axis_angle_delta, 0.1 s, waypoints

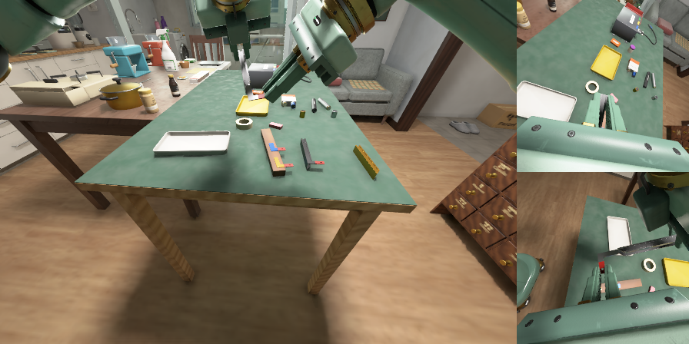R 648 51 187, 5 67 -74, 88 32 35, 9. L 762 134 229, 72 12 -68, 29 -95 14, 12. Camera 328 15 278, 74 14 -66, 18 -98 0

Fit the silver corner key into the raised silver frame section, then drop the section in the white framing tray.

right position: 0.3 0.1 0.2; rotation: 0.24 -0.90 -0.37 0.1; gripper: 0.0
left position: 0.0 0.0 0.0; rotation: -0.44 0.83 0.34 0.3; gripper: 0.0
